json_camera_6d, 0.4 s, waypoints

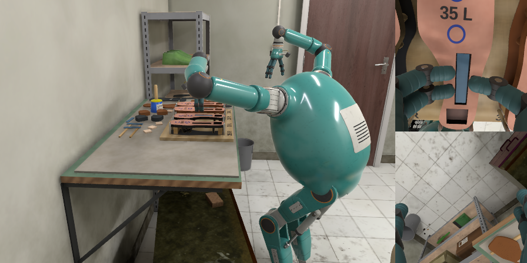R 454 -333 1792, 1 95 33, -72 23 -65, 126, tips 0 -75 146, 12 74 147, -12 74 147. L 11 -94 1431, 1 95 33, 10 -33 94, 14, tips 0 16 130, 12 -14 131, -12 -14 130. Base. Camera 466, -1 -95 -33
{"right": {"position": [0.454, -0.333, 1.792], "rotation": [0.691, 0.230, -0.686, -0.723, 0.230, -0.651], "gripper": 0.126, "thumb": [0.000, -0.075, 0.146], "index": [0.012, 0.074, 0.147], "middle": [-0.012, 0.074, 0.147]}, "left": {"position": [0.011, -0.094, 1.431], "rotation": [-0.995, -0.022, 0.096, 0.098, -0.326, 0.940], "gripper": 0.014, "thumb": [0.000, 0.016, 0.130], "index": [0.012, -0.014, 0.131], "middle": [-0.012, -0.014, 0.130]}, "base": [0.000, 0.000, 0.000]}

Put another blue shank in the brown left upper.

{"right": {"position": [0.453, -0.332, 1.792], "rotation": [0.690, 0.230, -0.686, -0.723, 0.230, -0.651], "gripper": 0.126, "thumb": [0.000, -0.075, 0.146], "index": [0.012, 0.074, 0.147], "middle": [-0.012, 0.074, 0.147]}, "left": {"position": [-0.135, -0.098, 1.423], "rotation": [-0.998, -0.006, 0.060, 0.059, -0.333, 0.941], "gripper": 0.022, "thumb": [0.000, 0.020, 0.130], "index": [0.012, -0.019, 0.131], "middle": [-0.012, -0.019, 0.130]}, "base": [0.000, 0.000, 0.000]}
